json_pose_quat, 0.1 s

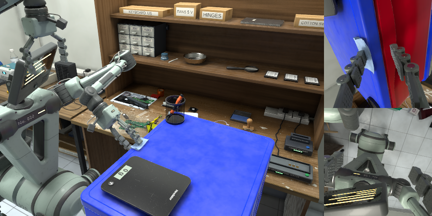R 332 -24 559, 0 0 -100, 0 -100 0, 116. L 580 68 274, 77 1 -64, -64 -1 -77, 48. Camera 1027 -558 838, -41 78 -48, 89 46 0
{"right": {"position": [0.332, -0.024, 0.559], "rotation": [0.001, -1.000, 0.001, 0.000], "gripper": 0.116}, "left": {"position": [0.580, 0.068, 0.274], "rotation": [0.303, -0.643, 0.637, -0.300], "gripper": 0.048}}

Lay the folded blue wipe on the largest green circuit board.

{"right": {"position": [0.333, -0.024, 0.559]}, "left": {"position": [0.576, 0.068, 0.265], "rotation": [0.360, -0.609, 0.608, -0.360], "gripper": 0.030}}
